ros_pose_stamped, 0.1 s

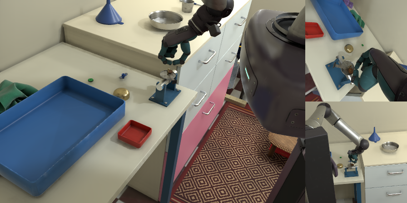R 299 -354 893, 5 1 -100, 98 21 5, 0, tips 18 37 105, 19 53 107, 6 43 70, -10 40 63, -21 39 57. Camera 247 475 1373, 10 -79 -61, -98 -18 7
pose: {position: {x: 0.2993, y: -0.3538, z: 0.8930}, orientation: {x: 0.629, y: 0.777, z: 0.018, w: 0.017}}
gripper: {position: 0.0000}
thumb: {thumb_x: 0.0178, thumb_y: 0.0368, thumb_z: 0.1054}
index: {index_x: 0.0192, index_y: 0.0530, index_z: 0.1071}
middle: {middle_x: 0.0063, middle_y: 0.0433, middle_z: 0.0701}
ring: {ring_x: -0.0097, ring_y: 0.0401, ring_z: 0.0625}
little: {little_x: -0.0213, little_y: 0.0393, little_z: 0.0566}

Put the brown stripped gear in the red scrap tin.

pose: {position: {x: 0.2986, y: -0.3552, z: 0.9007}, orientation: {x: 0.629, y: 0.777, z: 0.018, w: 0.017}}
thumb: {thumb_x: 0.0178, thumb_y: 0.0404, thumb_z: 0.1059}
index: {index_x: 0.0193, index_y: 0.0505, index_z: 0.1077}
middle: {middle_x: 0.0062, middle_y: 0.0438, middle_z: 0.0748}
ring: {ring_x: -0.0097, ring_y: 0.0401, ring_z: 0.0663}
little: {little_x: -0.0211, little_y: 0.0391, little_z: 0.0601}
